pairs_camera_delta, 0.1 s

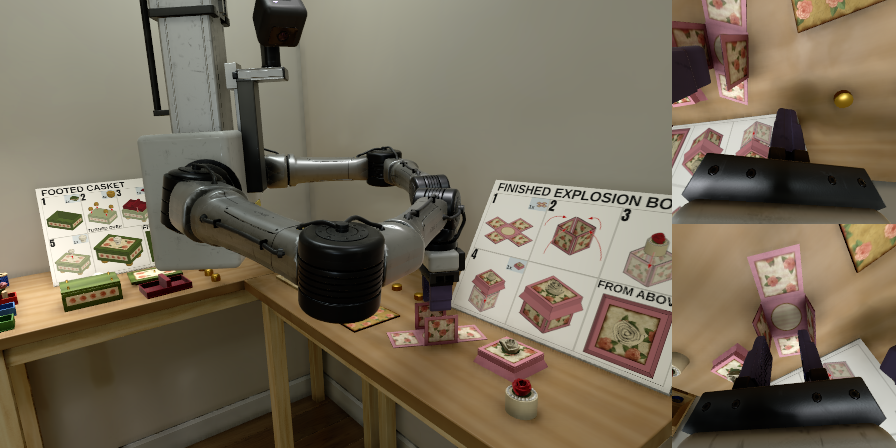R 187 140 843, 5 97 24, -8 -24 97, 35. L 213 104 967, 8 100 -2, -7 3 100, 0. Base. Camera 1207, -5 -97 -22

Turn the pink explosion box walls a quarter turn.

R: position x=-1 y=-1 z=+3 rotation rx=-1.5 ry=-0.4 rz=+0.0 grip=+40 | L: position x=+0 y=+0 z=+0 rotation rx=-0.1 ry=+0.0 rz=+0.0 grip=+1 | base forward=+0 left=+0 turn_left=+0.0
